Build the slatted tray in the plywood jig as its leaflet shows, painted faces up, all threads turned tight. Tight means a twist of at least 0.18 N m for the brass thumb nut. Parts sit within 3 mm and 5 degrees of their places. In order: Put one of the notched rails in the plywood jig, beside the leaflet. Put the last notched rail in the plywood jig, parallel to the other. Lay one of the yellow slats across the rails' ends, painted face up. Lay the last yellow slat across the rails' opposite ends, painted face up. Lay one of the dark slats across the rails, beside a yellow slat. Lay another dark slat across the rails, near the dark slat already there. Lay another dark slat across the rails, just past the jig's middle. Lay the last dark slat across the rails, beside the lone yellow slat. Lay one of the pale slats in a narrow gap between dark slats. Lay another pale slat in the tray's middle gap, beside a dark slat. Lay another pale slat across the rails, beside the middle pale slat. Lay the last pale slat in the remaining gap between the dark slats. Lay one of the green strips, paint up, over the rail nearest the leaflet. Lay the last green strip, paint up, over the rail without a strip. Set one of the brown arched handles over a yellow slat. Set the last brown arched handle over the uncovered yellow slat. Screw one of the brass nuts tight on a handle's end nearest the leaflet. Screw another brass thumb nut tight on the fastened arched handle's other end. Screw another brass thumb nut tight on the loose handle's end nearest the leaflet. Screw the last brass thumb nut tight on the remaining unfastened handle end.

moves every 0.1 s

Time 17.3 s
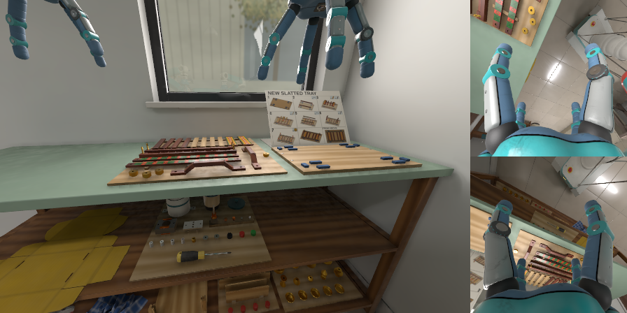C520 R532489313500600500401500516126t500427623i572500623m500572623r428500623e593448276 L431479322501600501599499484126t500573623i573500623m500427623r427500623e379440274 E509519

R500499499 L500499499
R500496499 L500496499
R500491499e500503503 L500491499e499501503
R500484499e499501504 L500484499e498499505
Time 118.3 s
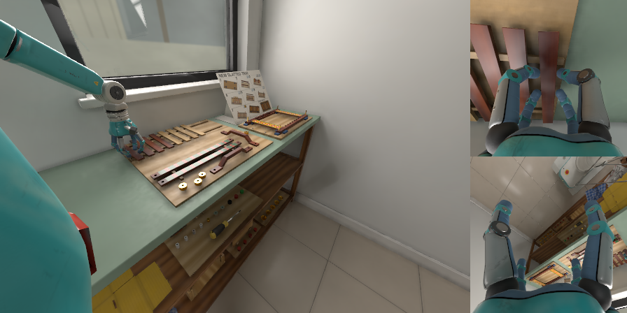C532 R576483283500600500426500567126t500427623i572500623m500572623r428500623e606458224 L404574381500600500514500401039t500526623i526500623m500473623r474500623e390480322 E542532

Lt500495500i495500500m500505500r505500500
Lt500495500i495500500r505500500
Lt500499500i498500500m500501500r501500500
Lt500496498i493500497m500506497r506500497
Lt500492496i487500494m500512495r512500495
Lt500489495i484500493m500515494r515500493
Lt500493497i490500496m500509497r509500496
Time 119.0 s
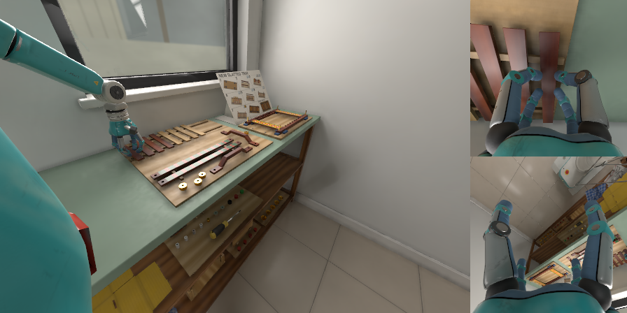C532 R576483283500600500426500567126t500427623i572500623m500572623r428500623e606458224 L404574381500600500514500401030t500521622i522500622m500478622r478500622e390480322 E542532

L499498500i490500496m500509497r510500496
L499493500t500494498i489500496m500511496r512500496
L502484500t500493497i488500495m500512495r513500495
L505473499
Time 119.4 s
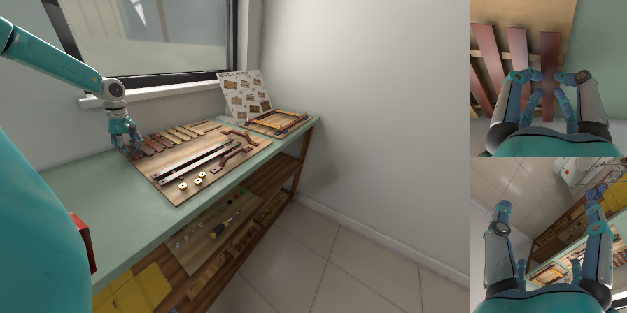C532 R576483283500600500426500567126t500427623i572500623m500572623r428500623e606458224 L405571381500600500514500401029t500521622i521500622m500478622r478500623e390477322 E542532

L517468499
L534470499
L549477499
L558487499
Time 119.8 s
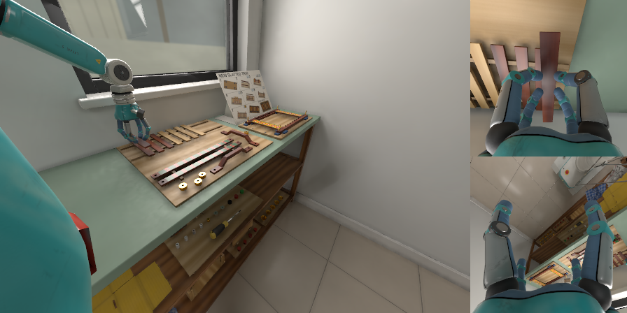C532 R576483283500600500426500567126t500427623i572500623m500572623r428500623e606458224 L415560380500600500514500401029t500520622i521500622m500478622r478500623e391470323 E542532

L563494498
L564498498
L563499498
L563499497
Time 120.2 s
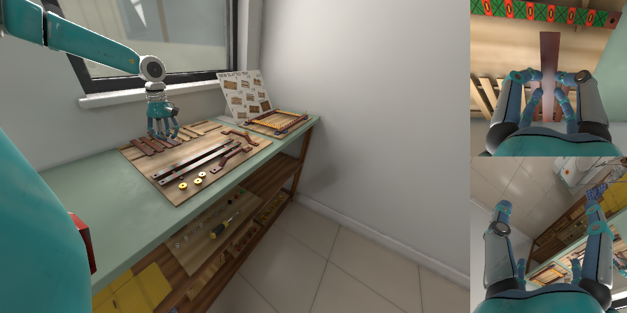C532 R576483283500600500426500567126t500427623i572500623m500572623r428500623e606458224 L445558379500600500514500401029t500521622i521500622m500478622r478500623e399479329 E542532

L562499497501500500500
L560499498
L553499498
L543499498
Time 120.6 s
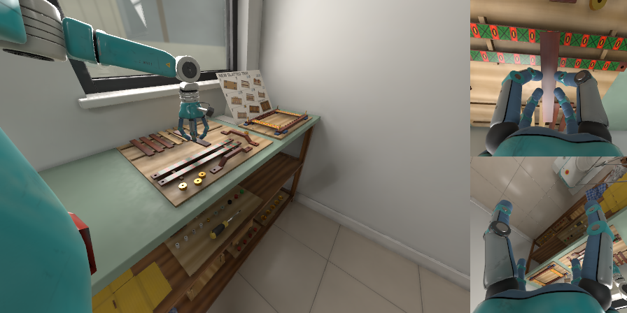C532 R576483283500600500426500567126t500427623i572500623m500572623r428500623e606458224 L470558378500600500514500401029t500521622i521500622m500478622r478500623e413488336 E542532

L531499498
L520498499
L510498499
hold
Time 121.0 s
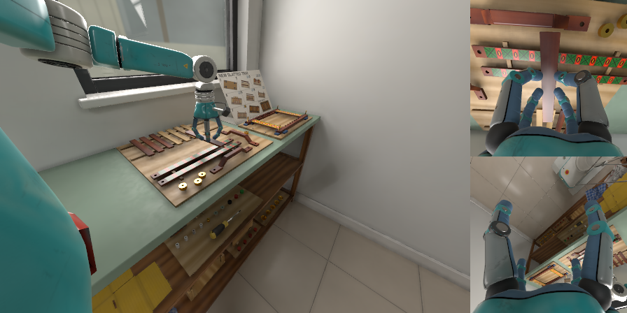C532 R576483283500600500426500567126t500427623i572500623m500572623r428500623e606458224 L480558378500600500514500401029t500521622i521500622m500478622r478500623e421490338 E542532

L500499499
hold
hold
B502500500
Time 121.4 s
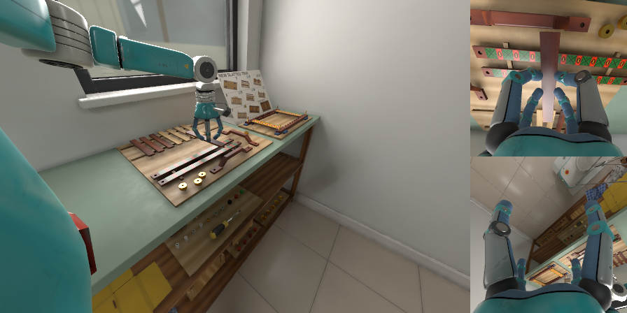C532 R576483283500600500426500567126t500427623i572500623m500572623r428500623e606458224 L480558378500600500514500401029t500521622i521500622m500478622r478500623e421491338 E542532

B508500500
B518500500
B529500500
B538500500
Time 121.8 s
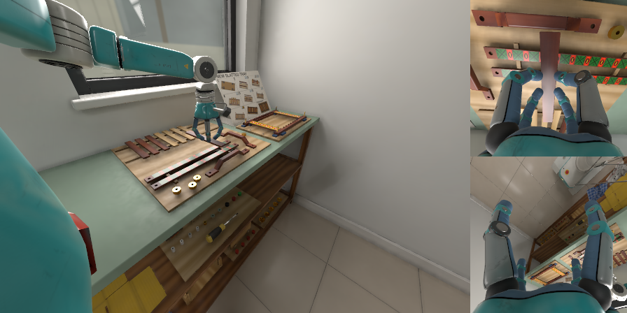C532 R576483283501600500426500567126t500427623i572500623m500572623r428500623e606458224 L480558378500600500514500401029t500521622i521500622m500478622r478500623e421491338 E542532

B546500500
B553500500
B560500500
B565500500
